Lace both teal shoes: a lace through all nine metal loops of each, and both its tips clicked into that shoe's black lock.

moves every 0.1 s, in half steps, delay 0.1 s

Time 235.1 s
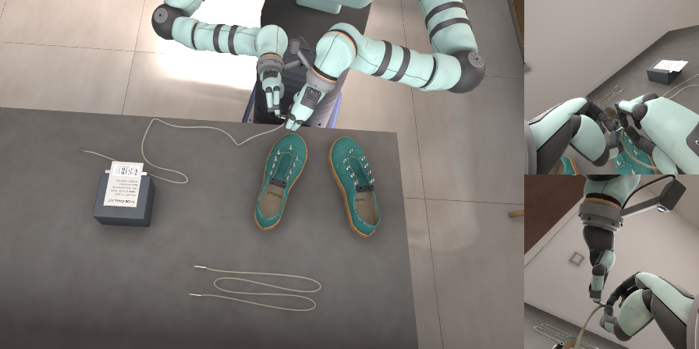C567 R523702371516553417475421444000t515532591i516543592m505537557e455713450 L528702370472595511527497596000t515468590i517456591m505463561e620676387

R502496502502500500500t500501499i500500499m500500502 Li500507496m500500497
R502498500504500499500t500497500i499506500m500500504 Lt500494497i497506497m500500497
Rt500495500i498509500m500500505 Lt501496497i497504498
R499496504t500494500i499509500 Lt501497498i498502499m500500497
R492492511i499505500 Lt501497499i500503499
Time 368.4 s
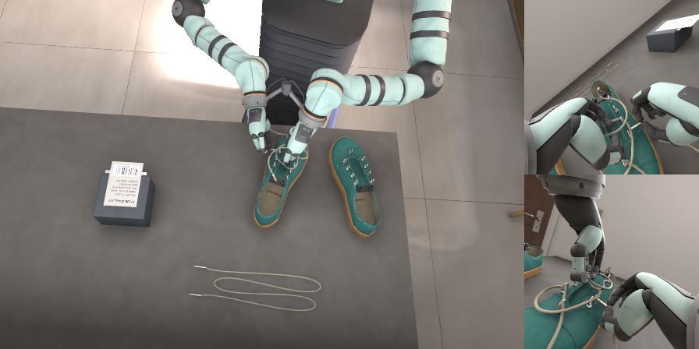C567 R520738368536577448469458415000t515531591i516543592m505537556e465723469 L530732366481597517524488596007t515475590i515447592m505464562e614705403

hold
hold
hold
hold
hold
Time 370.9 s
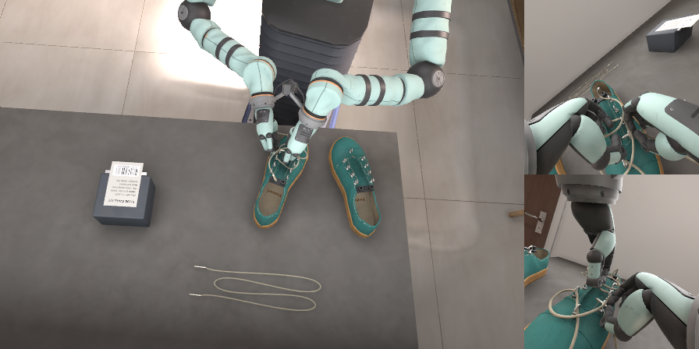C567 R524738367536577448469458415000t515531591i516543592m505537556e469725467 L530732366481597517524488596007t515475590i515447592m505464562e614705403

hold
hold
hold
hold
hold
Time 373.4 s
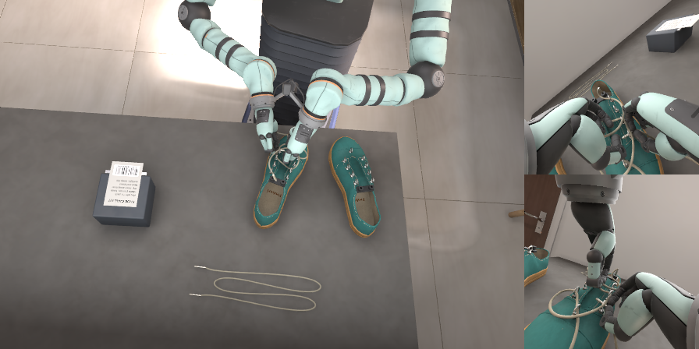C567 R524738367536577448469458415000t515531591i516543592m505537556e469725468 L530732366481597517524488596007t515475590i515447592m505464562e614705403

hold
hold
hold
L499502504488502500500
L497508508476504500500
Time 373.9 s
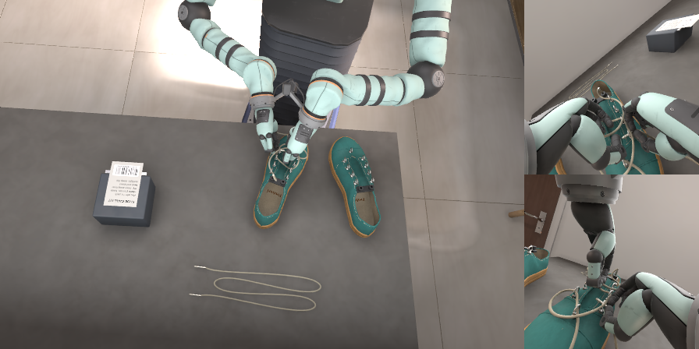C567 R524738367536577448469458415000t515531591i516543592m505537556e469725468 L530732366481597513524492597007t515475590i515447592m505464562e615705403

L496512510470504499500
L496514510472504499500
L497516508480504501500
L495516505488504500500
L497510504494502501500
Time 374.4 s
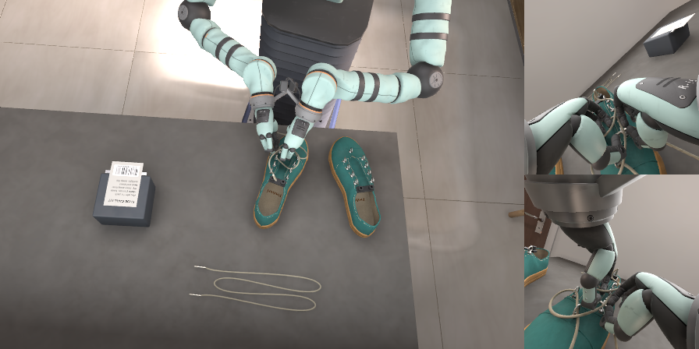C567 R524738368536577448469458415000t515531591i516543592m505537556e469725467 L529737366481598493528512595007t515475590i515447592m505464562e617710406

hold
hold
hold
hold
hold
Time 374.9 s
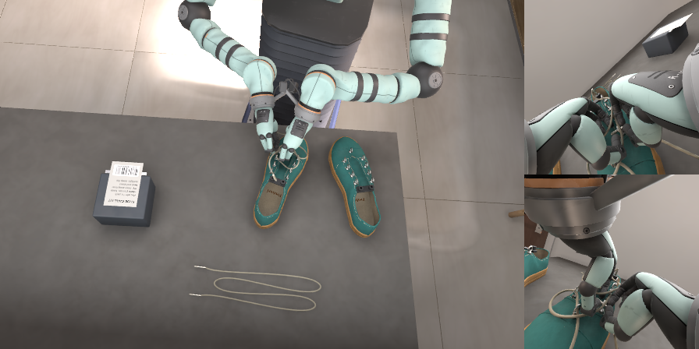C567 R524738368536577448469458415000t515531591i516543592m505537556e469725467 L529738366481598492528513595007t515475590i515447592m505464562e617710406

hold
L500496502502500498500i500501500
L500496500504498499500t500496500i500505500
hold
L502498502i501505500
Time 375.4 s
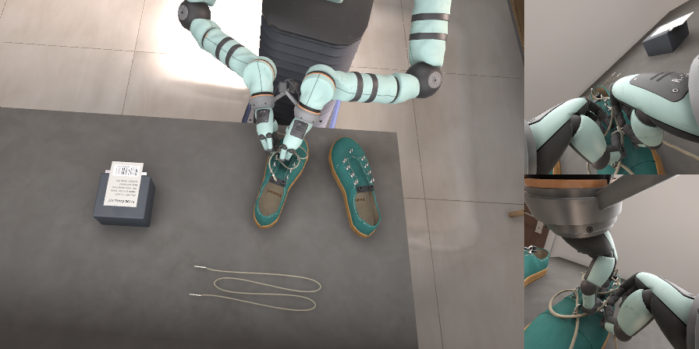C567 R524738368536577448469458415000t515531591i516543592m505537556e469725467 L529738366481598494527511596002t515472590i515450592m505464562e616710406

Lt500497500i501505500
Li501505500
Lt500497500i500505499
Lt500497500i500505499
Lt500500499i500502499
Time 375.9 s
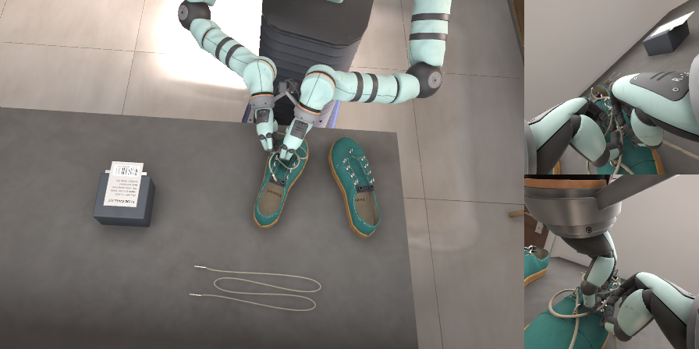C567 R524738368536577448469458415000t515531591i516543592m505537556e469725467 L529738366481598494527511596000t515469591i516457592m505464562e616710406

Lt500496498i501505497m500499499
Rt500503499m500500501 Lt501492496i502507495m500500497
R502496502502500498500t500501499i500500499m500500502 Li502507495
R502496500504500499500t500497500i499506500m500499503 Lt500494497i501506496m500500497
Rt500494500i499509500m500499504 Lt501493497m500500497
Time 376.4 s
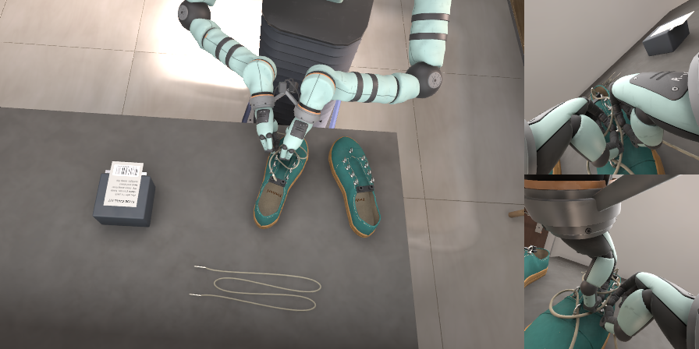C567 R525738367537578449468459414000t514531590i516545591m505537558e469724467 L529738366481598494527511596000t515469590i516457591m505464559e616710406

R500496502t500494501i499509500 Li501507496
R497492506t500496500i499507500m500500502 Lt501492496i500508495m500500497
R496484510t500497500i499505500m500500502 L502496502
R502476511494500497500t500499500i499502500 L512492500t501494497i500506496m500500498
R513472508489500496500t500501500i500499500m500501501 L525488496t501495498i501505497m500499498
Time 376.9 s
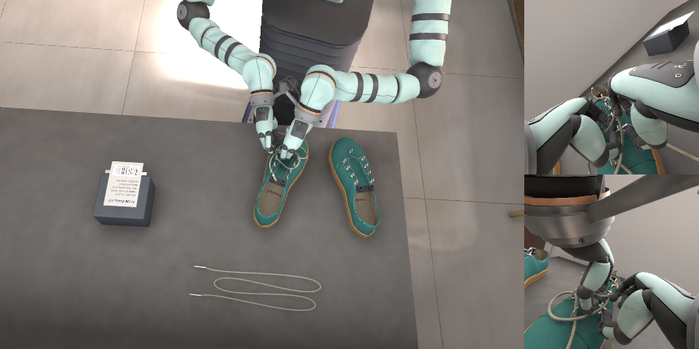C567 R524736368537578449468459414008t514525590i514555591m505536561e468724467 L529738366481598494527511596000t514469590i516458592m505464555e616710406

R524472502485500495500t500501500e514508500 L532482493503498494500e520484491
R529474499485502495500e521510497 L532474493504496490500
R525482498487502496500 L527470495506496489500
R514488498490502496500 L521472497506496489500
R506492501 L510480500503498492500
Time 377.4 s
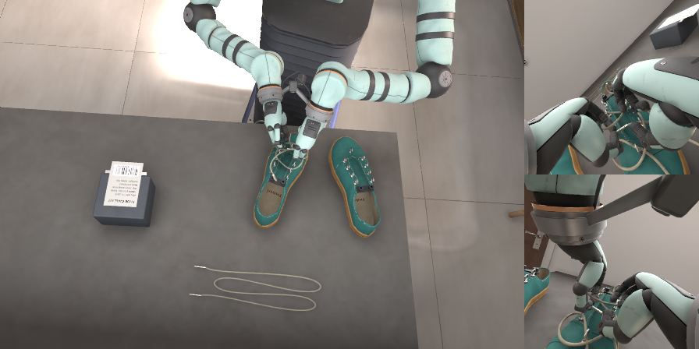C567 R530730368539569440466450420007t514525590i515554591m505537562e472727468 L537732364488599497526506596000t514469591i516457592m505463553e620707404

R502496502498500500500
R502496502
hold
L502498502
hold
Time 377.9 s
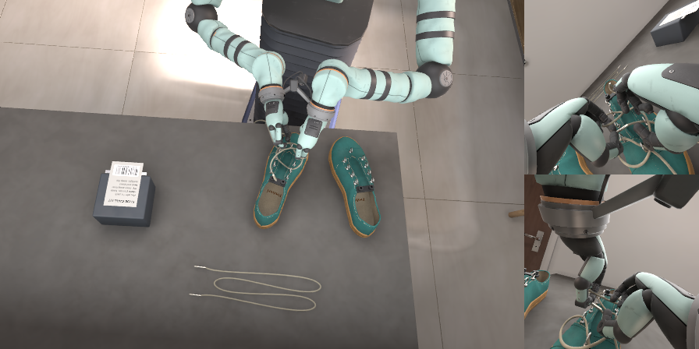C567 R531729368539568439465449421007t514525590i515554591m505537562e474727468 L538731364490599498525504597000t514469591i516457592m505463553e620705403

hold
hold
hold
hold
hold
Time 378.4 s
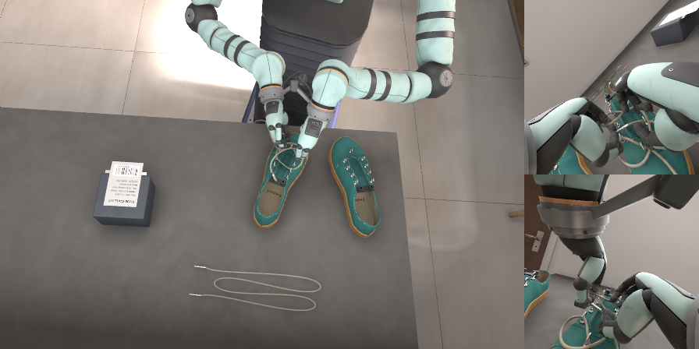C567 R530729368539568439465449421007t514525590i515554591m505537562e474727468 L538731364490599498525504597000t514469591i516457592m505463553e620705403

hold
hold
hold
hold
hold
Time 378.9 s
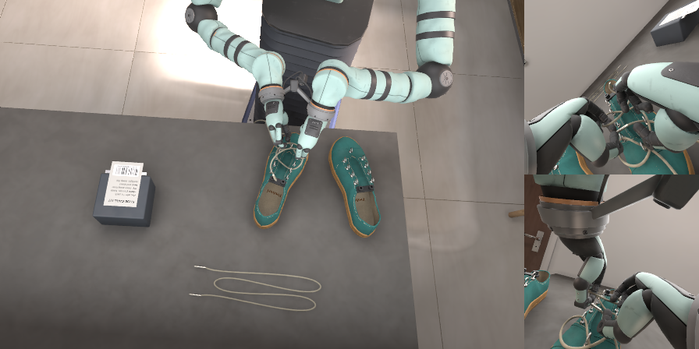C567 R530729368539568439465449421007t514525590i515554591m505537562e474727468 L538731364490599498525504597000t514469591i516457592m505463553e620705403

hold
hold
hold
hold
hold
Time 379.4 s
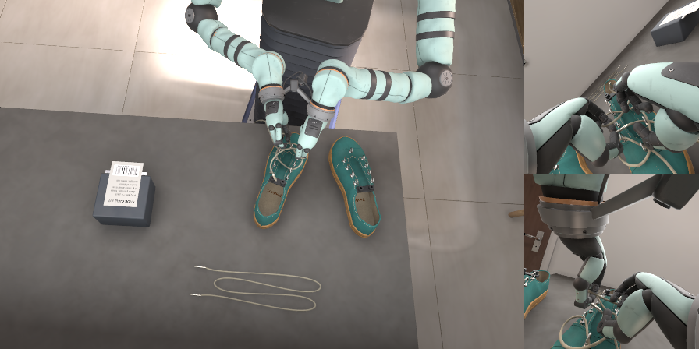C567 R530729368539568439465449421007t514525590i515554591m505537562e474727468 L538731364490599498525504597000t514469591i516457592m505463553e620705403

hold
hold
hold
hold
hold
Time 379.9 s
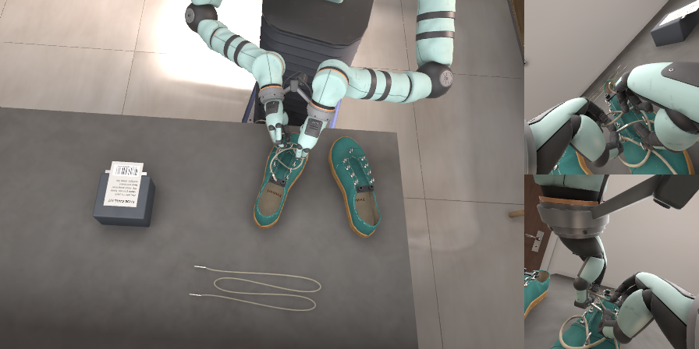C567 R530729368539568439465449421007t514525590i515554591m505537562e474727468 L538731364490599498525504597000t514469591i516457592m505463553e620705403

hold
hold
hold
R509502495501502504500
R516506491503504509500
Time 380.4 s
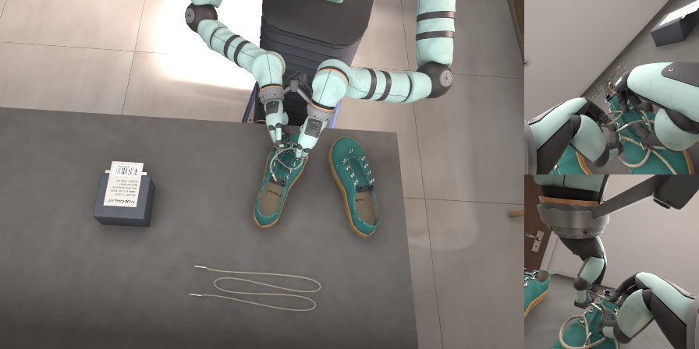C567 R531730367538569439465449421007t514525590i515554591m505537562e475727468 L538731364490599498525504597000t514469591i516457592m505463553e620705403

R516508489503504507500
R512508490t500501500i500497500
R507504495502500500500t500504500i500495500 L500496502
R502500500504500501500
Ri500495500
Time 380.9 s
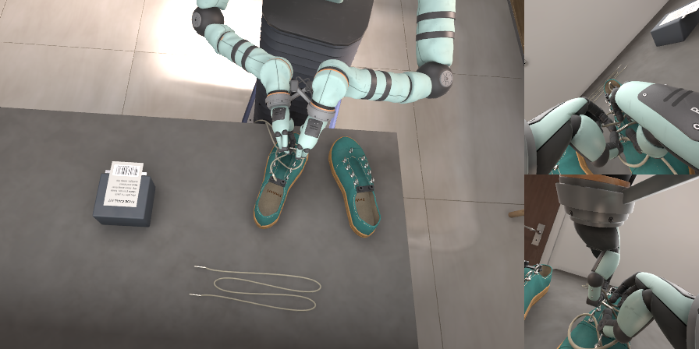C567 R534732365535572440466450420002t514528591i515550592m505537562e478727465 L538731364490599498525504597000t514469591i516457592m505463553e620705403

Ri500495500
R500496502t500502500i500495500
Rt500503500i501495500
Rt500504500i501495499
Rt500500499i500499500
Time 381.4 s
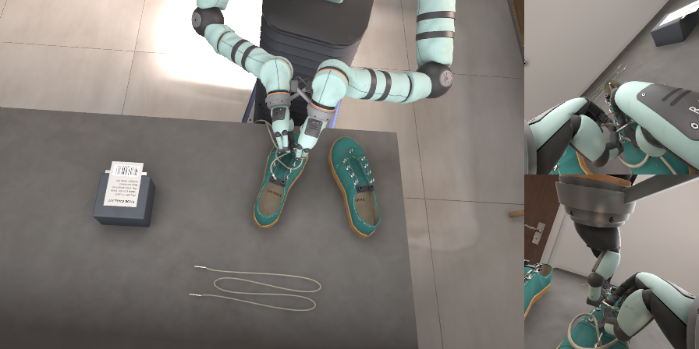C567 R534732365535572440466451420000t514531591i516544592m505537562e478727465 L538731364490599498525504597000t514469591i516457592m505463553e620705403

Rt501503498i501496498
Rt501507497i501493496m500500497
Rt501509496i501492495
L500496502502498498500t501497498i501501498m500500502
Rt501508496i501492495m500500497 Lt500502499i499495499m500502504
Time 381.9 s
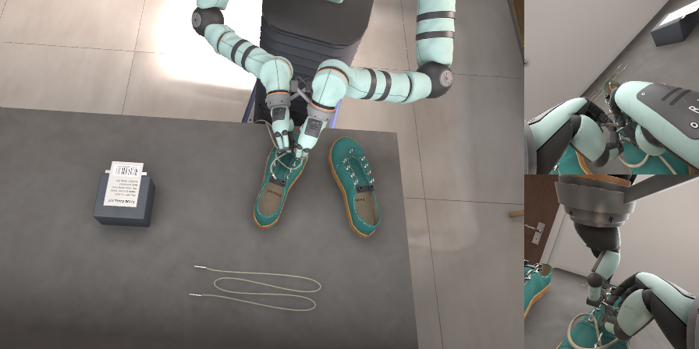C567 R534732365535572440466451420000t515532590i518543592m505537559e478727465 L538731364490600498525504597000t515469591i516457592m505463553e620705403

L500496502502500498500t500505501i499490500m500502507
Rm500500497 L502494500t500505501i498489501m500501506
L508486499t500504500i499494500m500500502
Rm500500498 L514478498500500502500m500500502
L517478493502502511500m500499502
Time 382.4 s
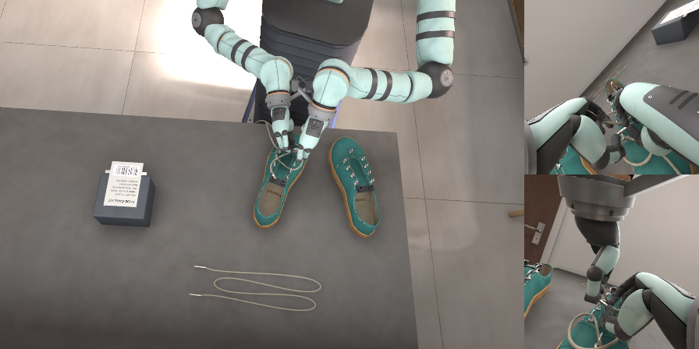C567 R534732365535572440466451420000t514532590i516542592m505537556e478727465 L540729364491600500525503597006t515474591i515447591m505465560e621704403

R500496500m500500498 L516482487505504519500
R497492495502502511500 L513490484506504523500
R492488488503504521500 L507500485507506528500
R490490486504504525500m500501499e501480472 L505504485507506528500
R490492486504504527500e503480472 L502508486507506528500
